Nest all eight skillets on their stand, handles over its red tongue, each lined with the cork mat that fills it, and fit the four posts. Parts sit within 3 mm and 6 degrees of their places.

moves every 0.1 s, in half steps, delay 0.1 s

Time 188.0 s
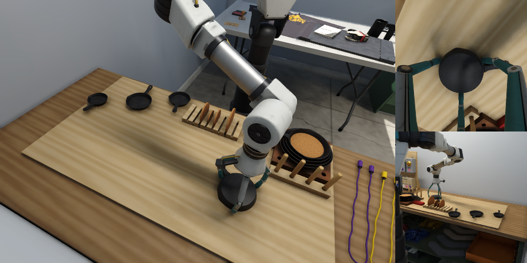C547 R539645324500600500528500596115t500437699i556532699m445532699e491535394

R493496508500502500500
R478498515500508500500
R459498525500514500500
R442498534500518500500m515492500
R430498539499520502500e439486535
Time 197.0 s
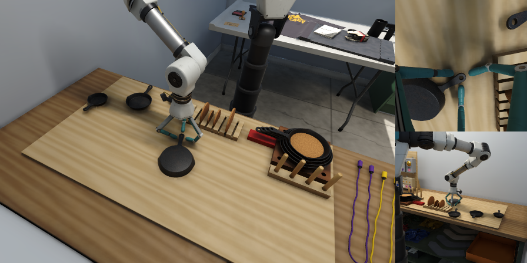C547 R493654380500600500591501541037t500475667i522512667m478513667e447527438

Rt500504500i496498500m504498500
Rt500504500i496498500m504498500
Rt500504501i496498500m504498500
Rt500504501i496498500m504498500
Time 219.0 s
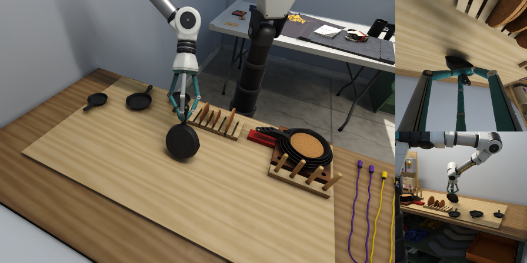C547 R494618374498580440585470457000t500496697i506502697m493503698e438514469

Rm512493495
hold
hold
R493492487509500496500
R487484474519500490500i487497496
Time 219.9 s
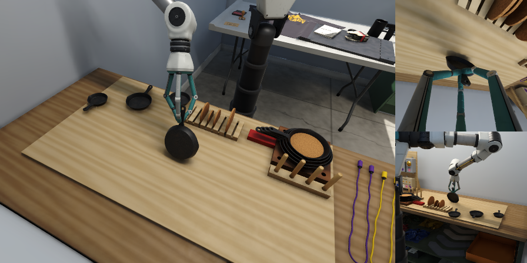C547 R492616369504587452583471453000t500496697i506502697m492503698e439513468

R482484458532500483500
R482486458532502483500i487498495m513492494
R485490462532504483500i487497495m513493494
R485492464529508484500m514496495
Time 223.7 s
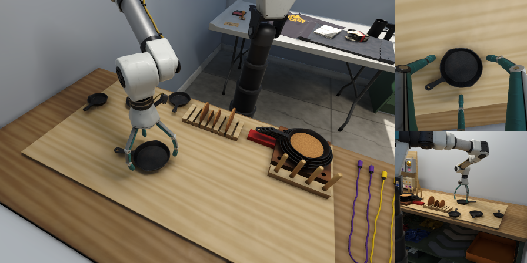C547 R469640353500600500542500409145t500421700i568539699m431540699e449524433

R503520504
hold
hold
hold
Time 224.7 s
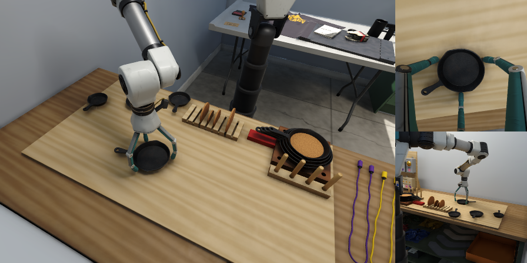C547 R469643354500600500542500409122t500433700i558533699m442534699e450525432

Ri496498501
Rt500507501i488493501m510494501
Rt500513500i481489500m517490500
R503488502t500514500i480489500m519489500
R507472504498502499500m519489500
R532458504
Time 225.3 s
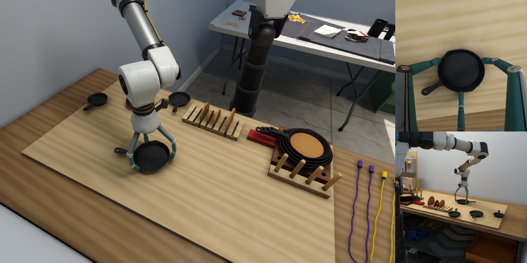C547 R470641354500600500541500409117t500435699i556533699m443533699e450524433

R569452508500506500500
R606450511500506500500e507490483
R628452512499508502500
R639450513499508502500
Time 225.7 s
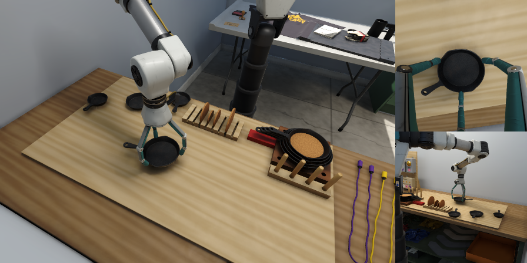C547 R483635354500600500538500408117t500435699i556533699m443533699e450523432

R643452515500508500500
R644452516500510500500
R645452514500510500500
R645452514500510500500
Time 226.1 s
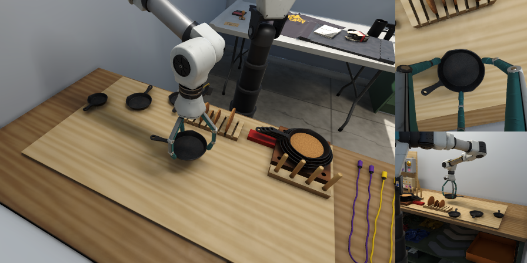C547 R506628356500600499533499406117t500435699i556533699m443533699e454523425

R645452514500508500500e542500441
R645452514500508500500
R645452514500508500500m520490500
R645452514501508498500
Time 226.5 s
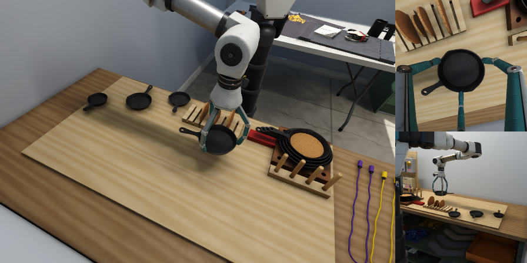C547 R529621358499600499529500404117t500435699i556533699m443533699e462524415

R645452514501508498500
R644452513501508498500e573498431
R643452515500510500500
R645452514500510500500
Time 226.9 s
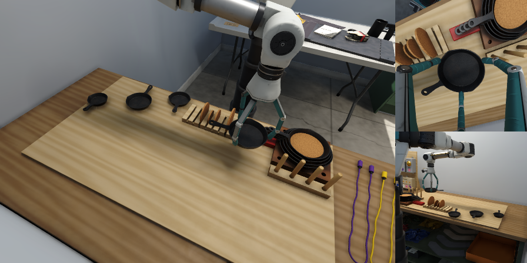C547 R552614360500600500524500403117t500435699i556533699m444533699e474524403

R644454516500510500500
R645456514500508500500
R645460514500508500500e606494440
R647470515500508500500e613496444
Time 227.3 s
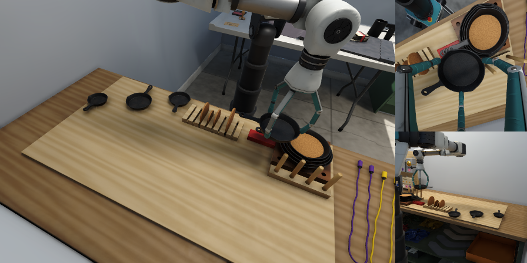C547 R576608361500600500519500402117t500435699i556533699m444533699e490524392

R649486516500508500500e619500450
R638516515500508500500
R617552512500510500500
R584576510
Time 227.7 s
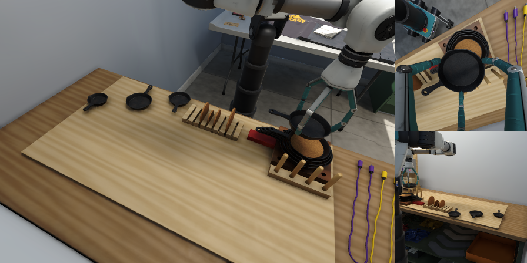C547 R598610363499600500514501401117t500435699i556533699m444533699e510526384

R549578507498506499500
R522560505499504497500
R507534504
hold
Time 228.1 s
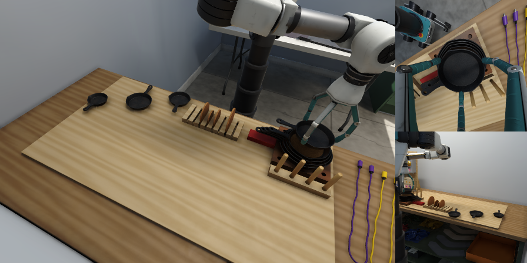C547 R604621364500600500511500401117t500435699i556533699m444533699e516533384

R501500503
hold
R501496503499500502500
hold
hold
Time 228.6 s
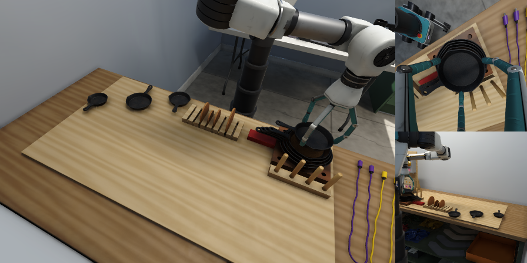C547 R604621364500600500511500401117t500435699i556533699m444533699e516534384

hold
R502510501500502500500
R502526501
R502534501
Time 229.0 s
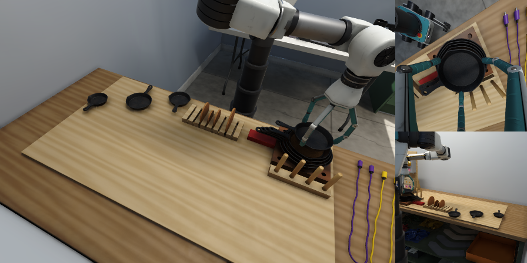C547 R604622363500600500511500401117t500435699i556533699m444533699e516535384

R502530501
R502518501
hold
hold
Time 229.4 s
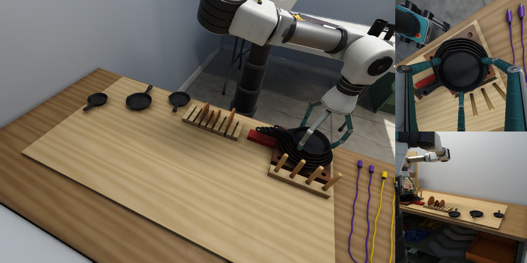C547 R604628363500600500510500401117t500435699i556533699m444533699e517537385

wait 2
Rt500506500i490495500m510494500
Rt500499500i500500501m500500501
R501492503i501500500m499501500
R501490503t500499500i501501500m499501500
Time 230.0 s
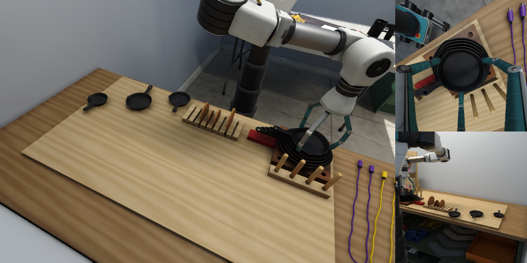C547 R604628363500600500510500401120t500434699i558534700m442534700e517537385

R501482503t500498500i501501500m499501500e499486497
R501476503t500497500i502501500m498501500
R501460503t500492500i507504500m493503500
R503448504t500491500i507504500m493504500
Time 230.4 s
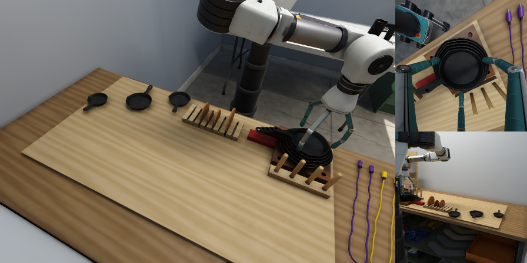C547 R604625363500600500510500401125t500431699i560535700m440535700e516535385

R503438504t500494500m495503500
R503438504m498501500
R501450503
R502464501
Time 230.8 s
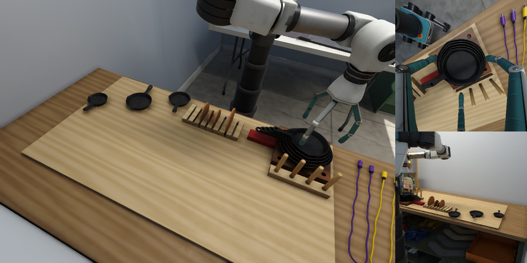C547 R604615363500600500510500401140t500424699i566538700m434538700e515530384

R501480503
hold
hold
hold
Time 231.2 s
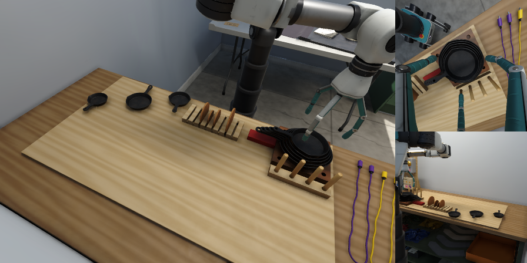C547 R604613363500600500510500401140t500424699i566538700m434538700e515529384

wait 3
R485498506t500506500i496498500m504497500
R465498510t500512500i491495500m509494500
R432500515t500513500i490494500m510494500e431492517
R404502520t500512500i490494500m510494500e405492527
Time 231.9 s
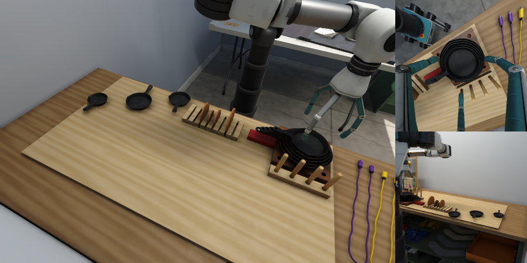C547 R601613364500600500510500401123t500433699i560535700m440534700e510529385

R384502523t500512500i490494500m510494500e388488536
R374502526t500512500i490494500m510494500
R370502528t500512500i490494500m510494500
R368502527t500512500i490494500m510494500
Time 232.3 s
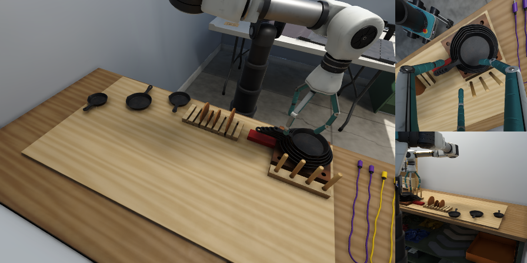C547 R582614367500600500510500401093t500449699i547527700m453527700e492527392

R368502527t500512500i490494500m511494500
R370502528t500512500i490494500m511494500
R370502528t500512500i489494500m511494500e393482582
R371502527t500512500i489494500m511494500
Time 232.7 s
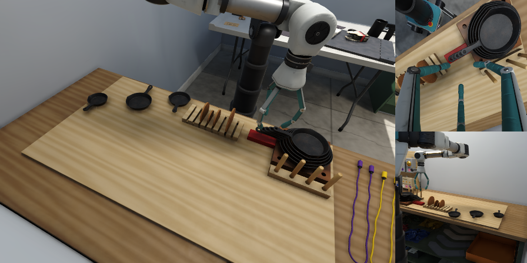C547 R561614371500600500510500401062t500465699i534519700m467519700e473526404

R371500527499502502500t500510500i489494500m511494500
R371502527t500505500i495497500m505497500
R371502527t500502500i495497500m505497500
R378502526t500503499i496498499m504498499
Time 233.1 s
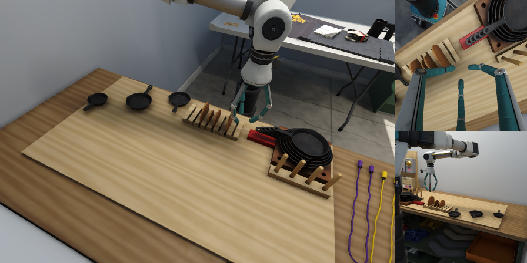C547 R539615375500600500510500400037t500477699i523513700m478513700e458523419

R399500522t500508498i491495497m509495497
R424500517t500500501i499499500m501500500
R456498510t500497501m498501501
hold
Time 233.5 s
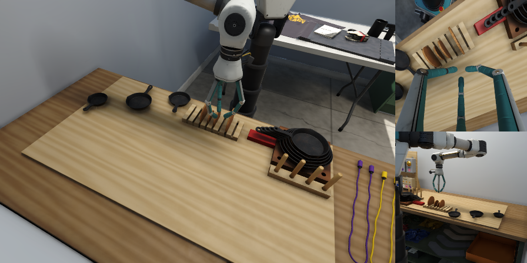C547 R523615378500600500510500400027t500480699i517510699m483510699e450521431

hold
R501498503
hold
hold
B498504500
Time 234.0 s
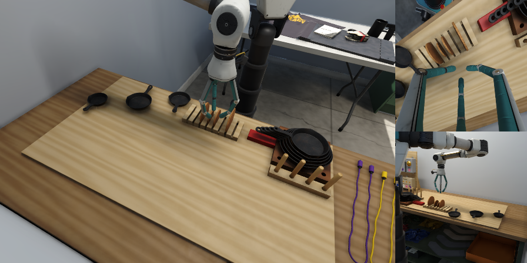C547 R521615379500600500509500400031t500478699i519511699m481511699e450521431

B492515500
R504496505500500500500 B485528500
B480539500
B479541500
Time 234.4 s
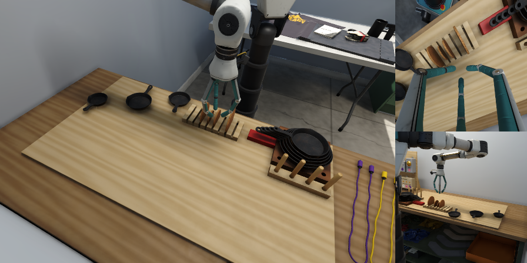C547 R526616384501600500509500400031t500478699i519511699m481511699e459521438

B482535500
B489520500
hold
hold
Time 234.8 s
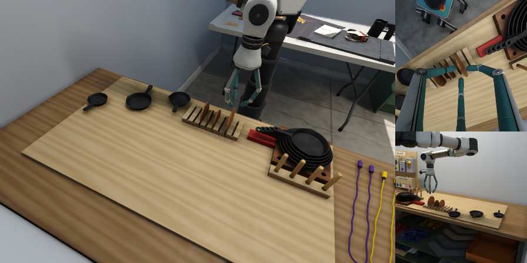C547 R542614394499600499510500400031t500478699i519511699m481511699e468521446

hold
hold
hold
hold
